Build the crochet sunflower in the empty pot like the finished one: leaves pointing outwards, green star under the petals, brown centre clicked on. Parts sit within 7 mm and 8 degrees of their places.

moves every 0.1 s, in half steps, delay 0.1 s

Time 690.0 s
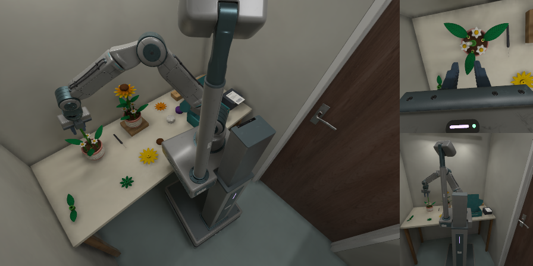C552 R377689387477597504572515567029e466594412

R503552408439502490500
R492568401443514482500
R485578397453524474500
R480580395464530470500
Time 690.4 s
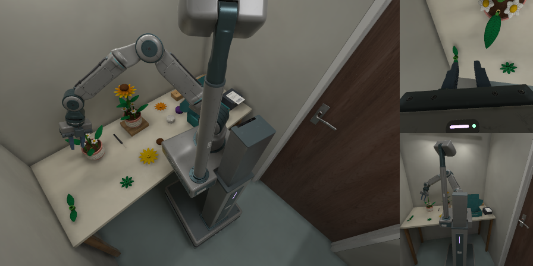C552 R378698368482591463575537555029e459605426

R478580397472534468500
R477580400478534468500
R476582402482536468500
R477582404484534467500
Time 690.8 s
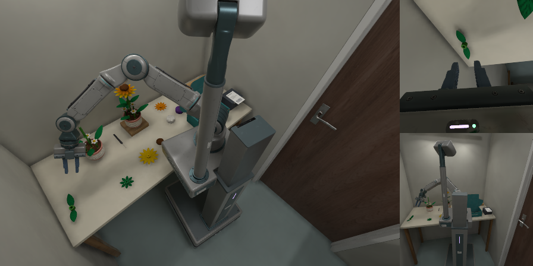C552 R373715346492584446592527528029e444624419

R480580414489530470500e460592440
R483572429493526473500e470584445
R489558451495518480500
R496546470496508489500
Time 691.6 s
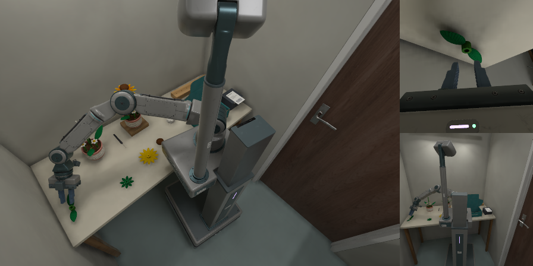C552 R368739323501579439600500501029e433651401

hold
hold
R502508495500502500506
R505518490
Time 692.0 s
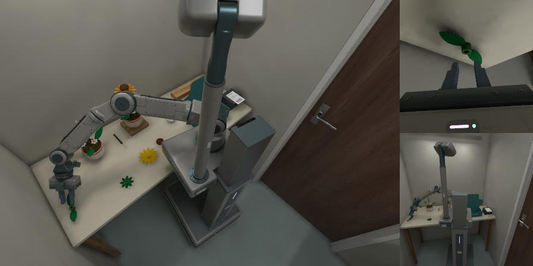C552 R368740323501579439600500501029e433651401

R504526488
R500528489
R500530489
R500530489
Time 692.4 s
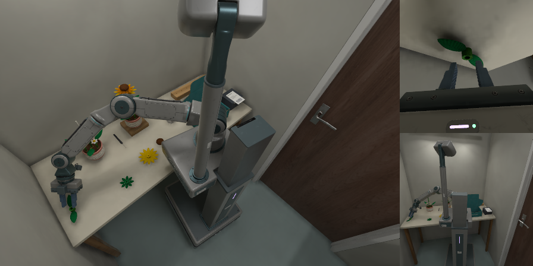C552 R369745321500579439600500500035e433655399

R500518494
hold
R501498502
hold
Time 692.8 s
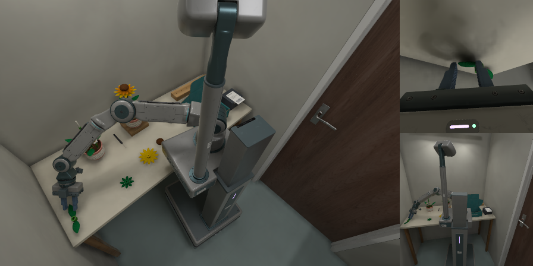C552 R369749319500579439600500500035e432658397

R501496502
R498480507
R501460510
R510450503500498500500
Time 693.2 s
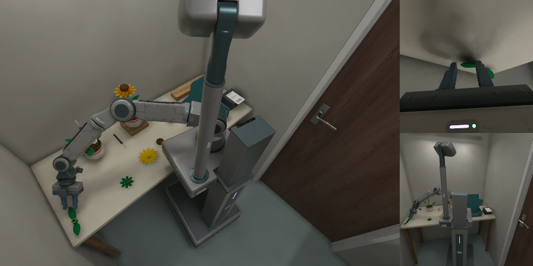C552 R369747320500579439600500500035e432657398

R520452484498494501500
R533460461500490500500
R539470444500488500500
R531492449500490500500
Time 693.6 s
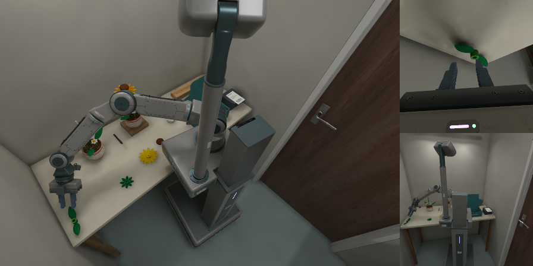C552 R372738317502579438600500504035e434648398

R518514466
R509524482500498500500
R503522490
R501514496
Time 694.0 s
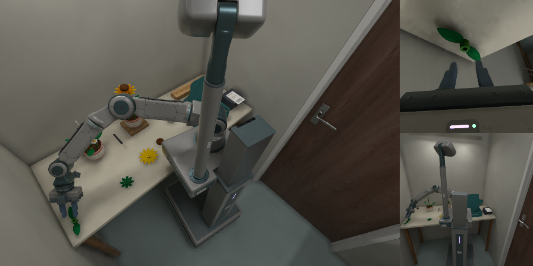C552 R377739308505579439600500508035e434649393

hold
hold
hold
R501512496
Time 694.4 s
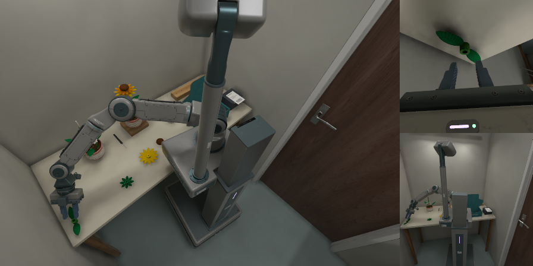C552 R377741308505579439600500508035e433650392

R500522494
R501528491
R499526492
R501528491
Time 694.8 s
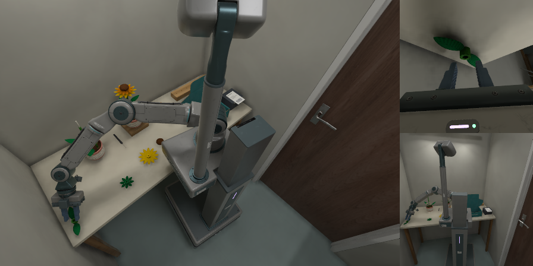C552 R377745306505579439600500508035e433653391

R501526491
R501514496
hold
R501500502
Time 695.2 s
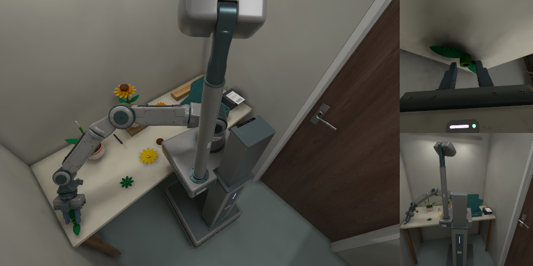C552 R377750305505579439600500508035e433658389

R500500500
R500500500500500500479
hold
hold
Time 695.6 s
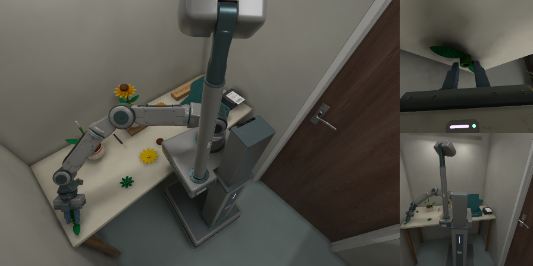C552 R377750305505579439600500508021e433658389

hold
R500496500
R500476500500502500500
R499456504500506500490e503462516
R493442528500522500500e508432535
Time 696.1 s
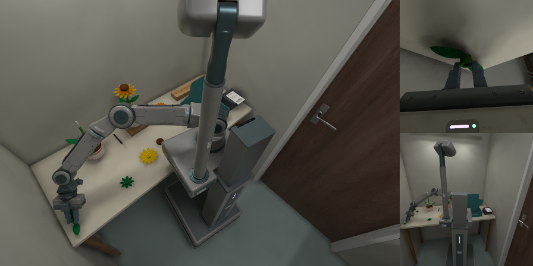C552 R377748305505579439600500508021e433656389

R486436551500540500500e515408550
R482428576500554500500e526392561
R483424589498560501500e535388558
R484424597498562501500
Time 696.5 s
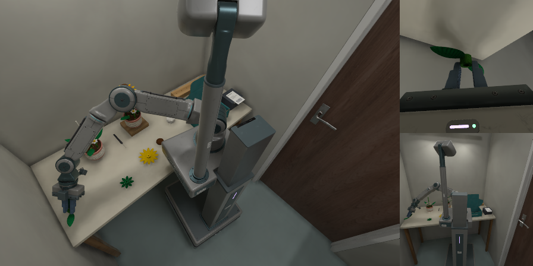C552 R375734315488579440598500481020e436638399

R485428596498562501500
R487430594498564501500
R488430593498564501500
R491428594499562503500
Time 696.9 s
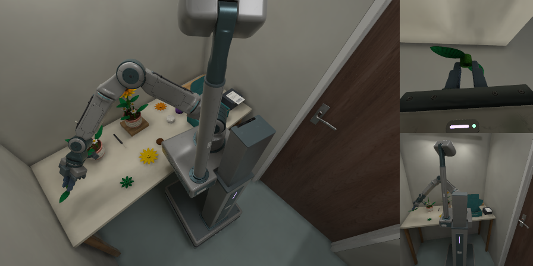C552 R371718336461577450579500438020e447615406

R494426598499562504500
R497424601499560503500
R498422603501558502500
R498418603501552502500
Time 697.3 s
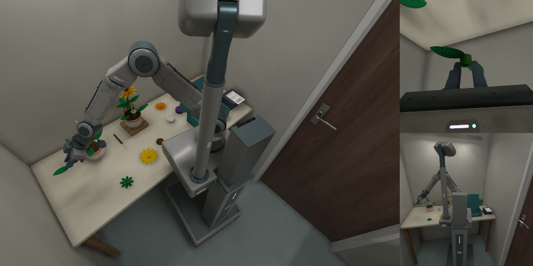C552 R370703357441576472543500410020e462596400

R499416600500544500500
R501416599501536497500
R500418596502528495500
R500424585502522493500
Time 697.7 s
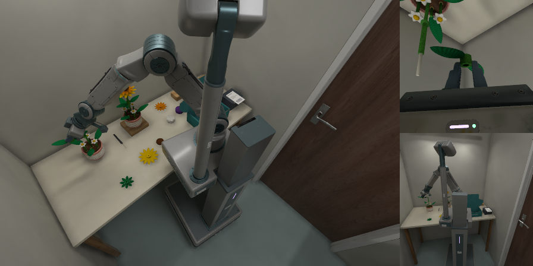C552 R370685379435576493510500401020e477585387

R500438577502516493500
R499466558501514496500
R500492536501512497500
R499514515501508497500
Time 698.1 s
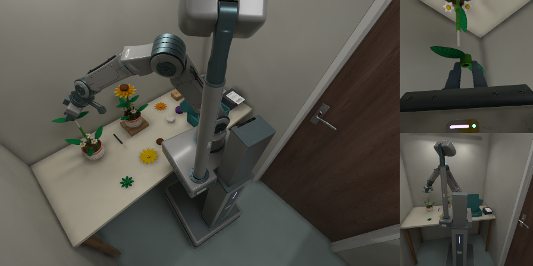C552 R370672396438578502496500400020e483583383

R499522504
R501516502
hold
hold
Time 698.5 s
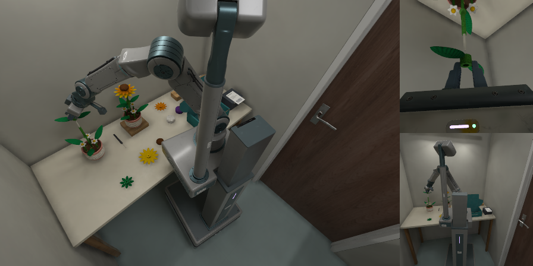C552 R370676398439579505492500400020e481584382

hold
R496506499
R494514500
R496530501
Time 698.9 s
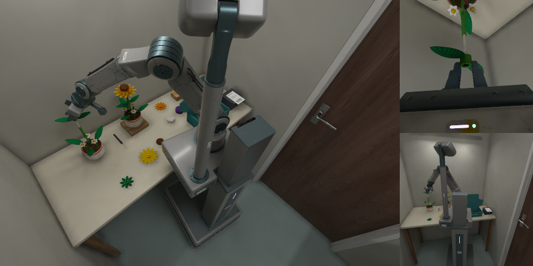C552 R370676398439579505492500400020e480584382

R500542500
R500546500
R500542500
R500530500
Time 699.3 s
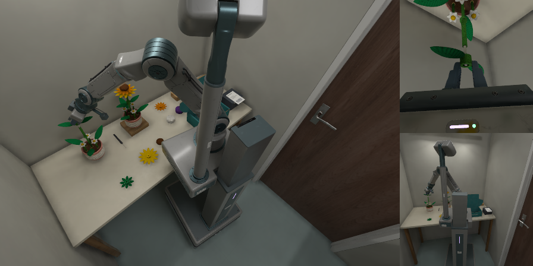C552 R370685398439579505492500400020e476587384

R500518500
R502514499
R502512499
R500510500
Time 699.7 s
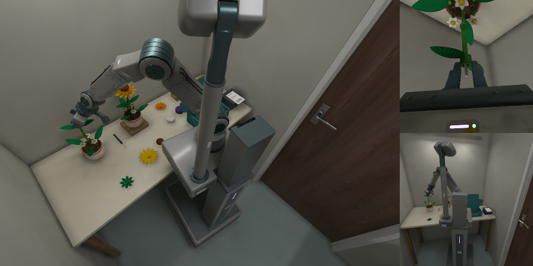C552 R370690398439579505492500400020e474588385

R501508502
hold
R500506500500500500500
hold
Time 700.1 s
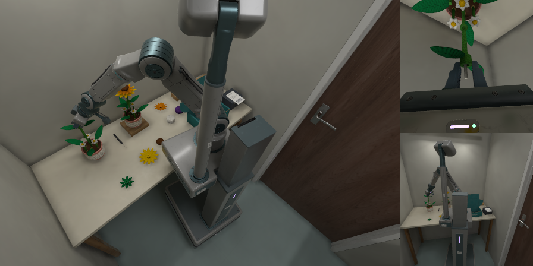C552 R370690398438579505492500400020e473588386

hold
hold
hold
hold
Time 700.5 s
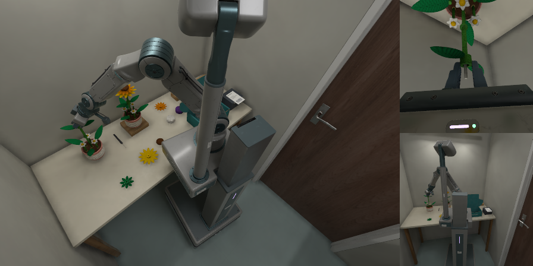C552 R370690398438578505492501400020e473588386

hold
R502500499
R502494499
R499492498
hold
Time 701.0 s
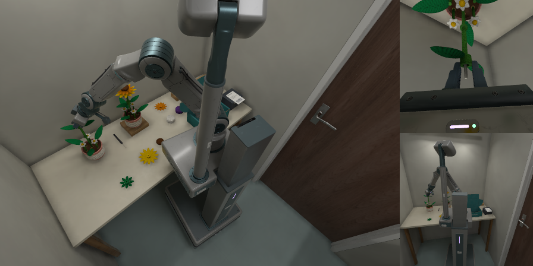C552 R370690398439579505493500400020e474588386

hold
hold
hold
hold
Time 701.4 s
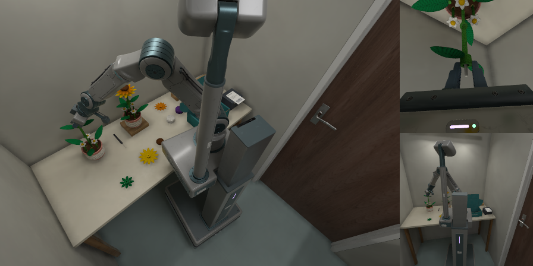C552 R370689398439579505493500400020e474588386

hold
hold
hold
R501502502
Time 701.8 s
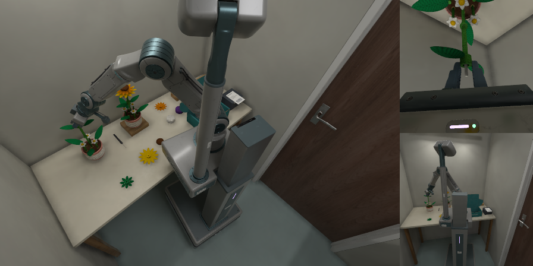C552 R370689398439579505493500400020e474588386

R501504502
R501506502
R501508502
R500508500
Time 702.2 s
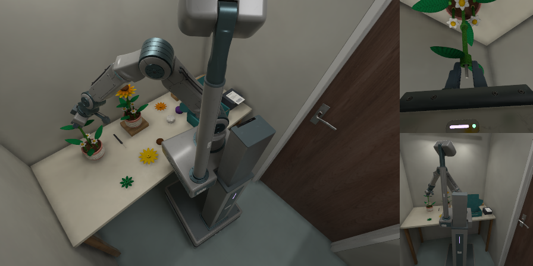C552 R370690398439579505493500400020e473588386

R500506500
hold
hold
R502500499
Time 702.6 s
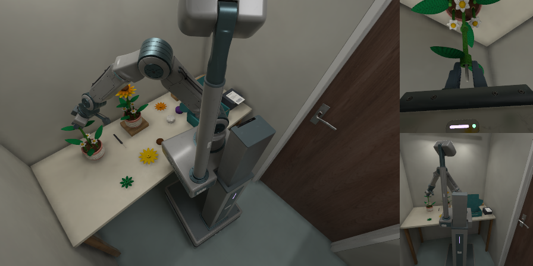C552 R370691398439579505493500400020e473588387

hold
R500500500
hold
R501512502
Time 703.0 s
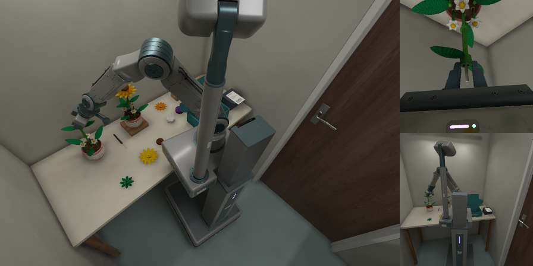C552 R370691398439579505493500400020e473588387

R500536500
R500552500
R500554500
R501550502
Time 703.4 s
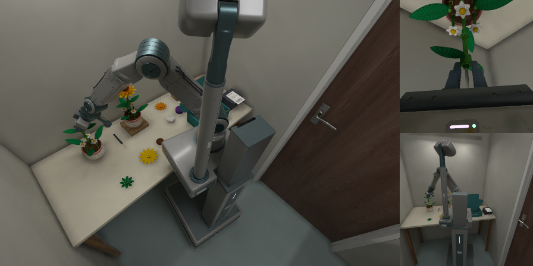C552 R370698398439579505492500400020e469591390

R503548501
R500538500
R500524500
hold
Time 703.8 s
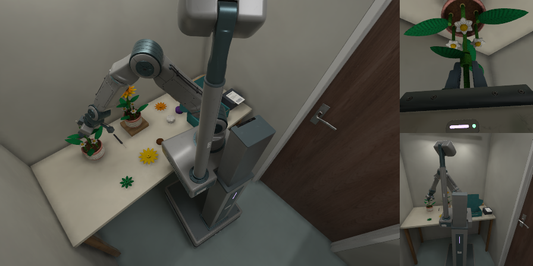C552 R370708398439579505492500400020e463595396

R503506501
hold
hold
hold
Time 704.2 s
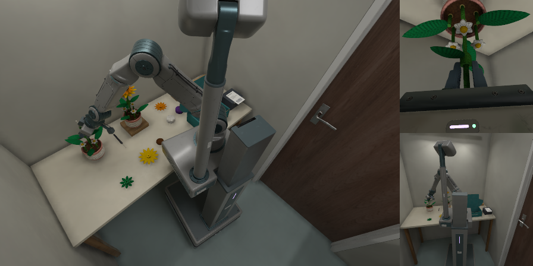C552 R370708398438578505492500400020e463595397

hold
hold
hold
hold
hold
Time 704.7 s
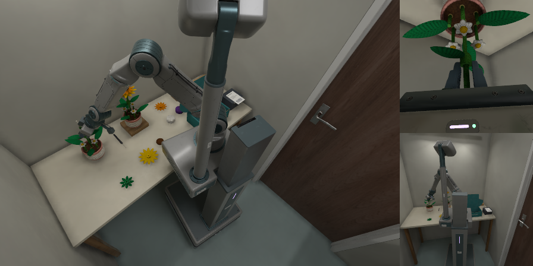C552 R370708398438578505492500400020e463595397

hold
hold
hold
hold
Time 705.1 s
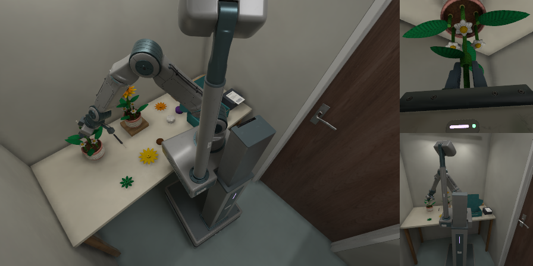C552 R370708398438578505492500400020e463595397

hold
hold
hold
hold
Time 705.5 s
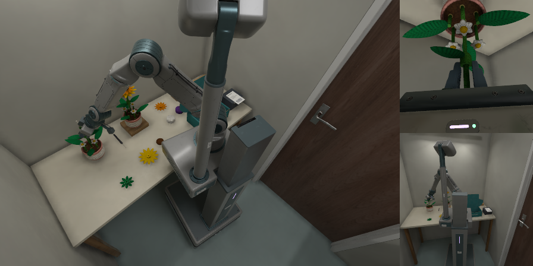C552 R370708398438578505492500400020e463595397

hold
R500506500499500498514
hold
hold
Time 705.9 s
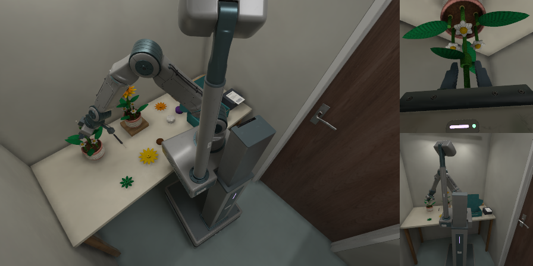C552 R370709398439579504492500400034e463595397

hold
R502496499
R511482500
R523464498
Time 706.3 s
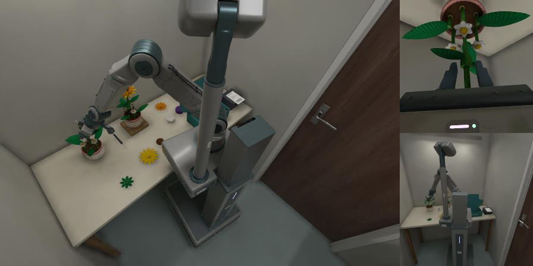C552 R370709398439579504492500400034e463596397

R528452496501498502500
R531454493
R541486471501498502500
R551526446500498506500
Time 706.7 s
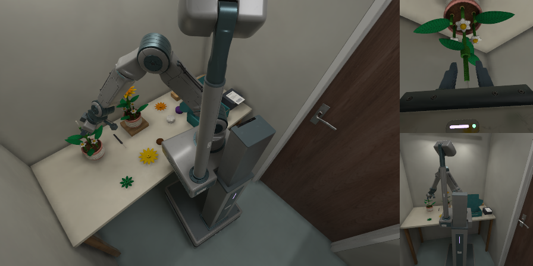C552 R376700397438578504493500400034e471589395

R558560435501492510500e482514532
R560576436501482515500e461532546
R561578438500464517500e445550579
R562574442498452518500e438568613
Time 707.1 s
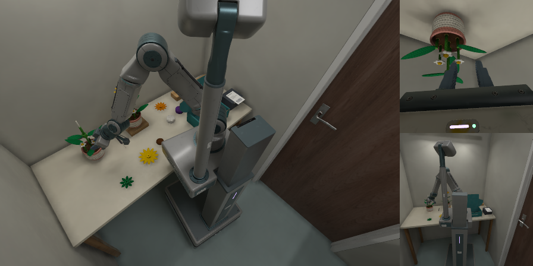C552 R389713383431573498504501400034e468591400

R561564451495444515500
R562558453495438510500
R565552456497436503500
R567548461501436497500
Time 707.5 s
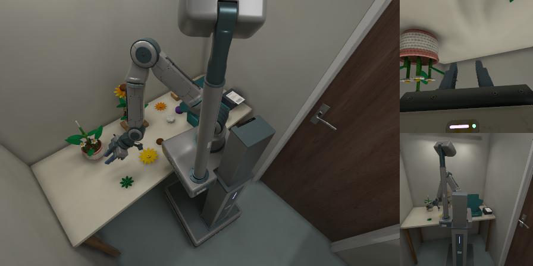C552 R402726371432565467544500410034e457605422

R565544467506436492500e493536551
R565540467511438488500e496526536
R561538470517440488500
R556534474519442487500
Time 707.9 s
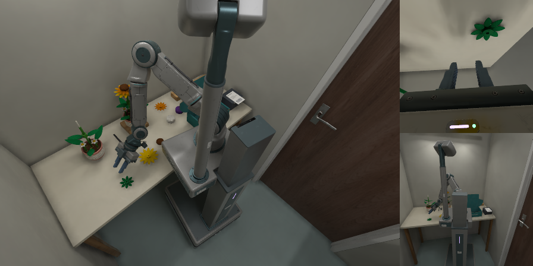C552 R416734363457571444579500439034e455614434

R541532479516454490500
R526530482511468494500
R512528485506482498500
R503524490
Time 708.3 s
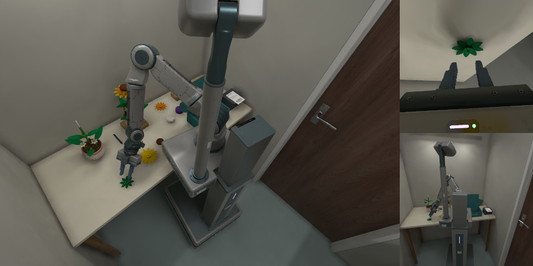C552 R424741359479579442594500466034e453619436

R498516494
hold
hold
hold
R500512494
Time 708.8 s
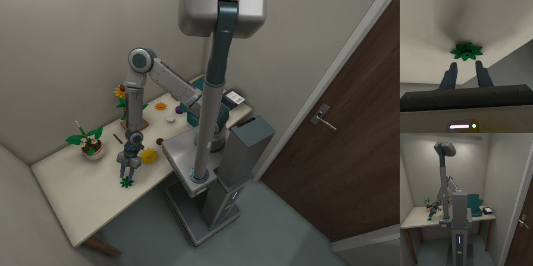C552 R424744358479579442594501467034e450622435

R500524487500498500500
R499530485
R497526486
R499516492
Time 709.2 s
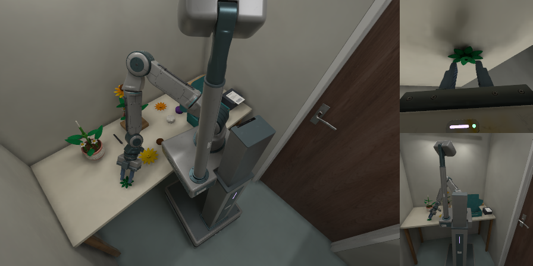C552 R423748356480579442595500468034e447625432

hold
hold
hold
hold
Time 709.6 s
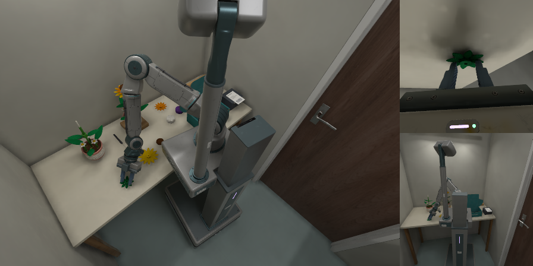C552 R423750354480579442595501468034e446627430

R500500500500500500481
hold
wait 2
R500494500
R500476500500502500490
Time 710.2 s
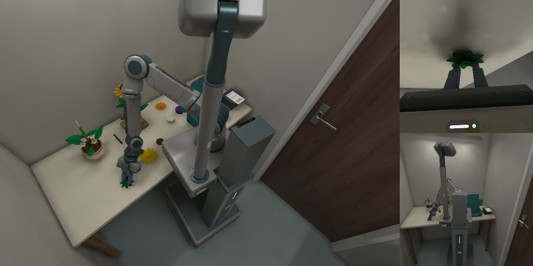C552 R423750354480579442595500468022e446627430

R494454502500506500500e523458498
R478436504496524501500e529436479
R460426506494544502500
R446420511494558502500
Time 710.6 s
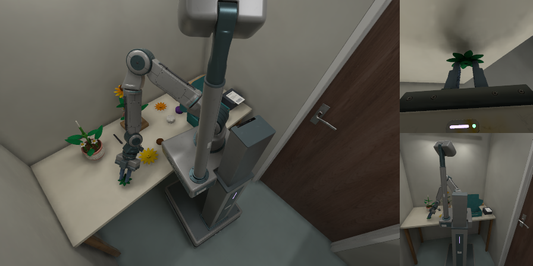C552 R421741355475578443592500460022e450618429

R440416517495564504500e548416443
R438406524498564505500e560416441
R438400528501564502500e570414435
R444394533503558497500e585412423
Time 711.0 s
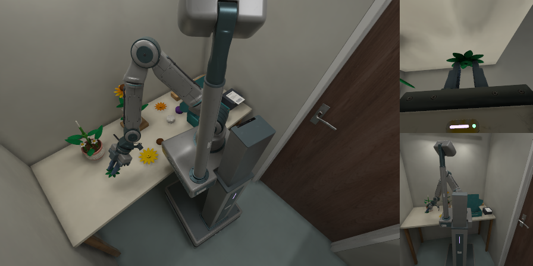C552 R409723359450576457565500424022e460600417

R449390537504548492500e595418415
R453386542505534490500
R455388548506520487500
R452396555504504488500
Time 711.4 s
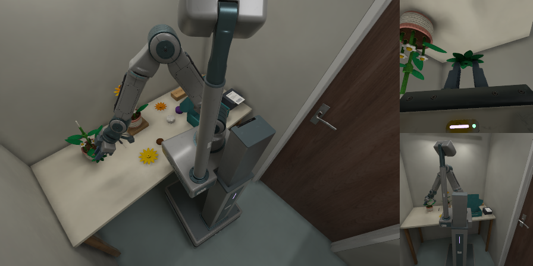C552 R398700367443579479534500406022e480583401

R447408566503490490500
R439426579502476495500e497502546
R431444582498464501500e474516564
R427464577496458506500e457530581
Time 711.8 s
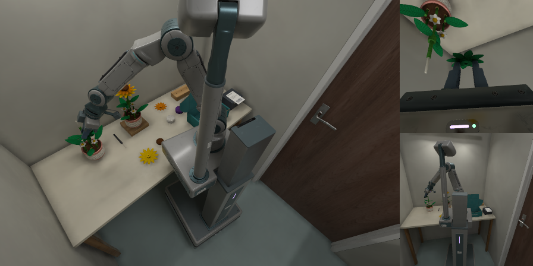C552 R386680380449584479540500408022e487579402

R431480573493460511500
R449500554493470511500
R469516532496482506500
R487524511
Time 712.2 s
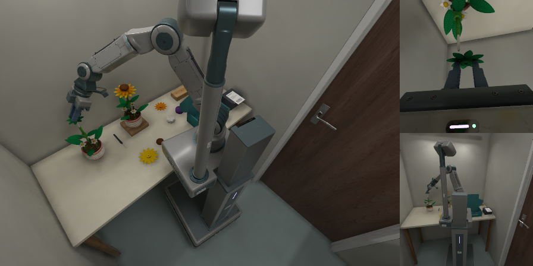C552 R372675396453580462563500422022e478587419

R497526503
R502518499
hold
hold
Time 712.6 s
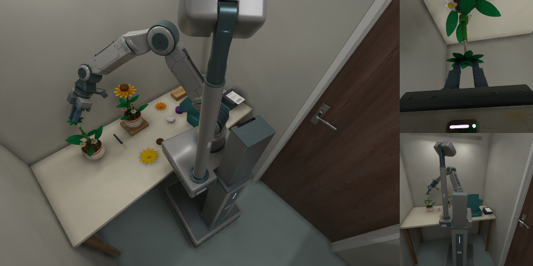C552 R370680397454579460565500424022e474590422

hold
R500502500
R499504498
R499506498
R499508498
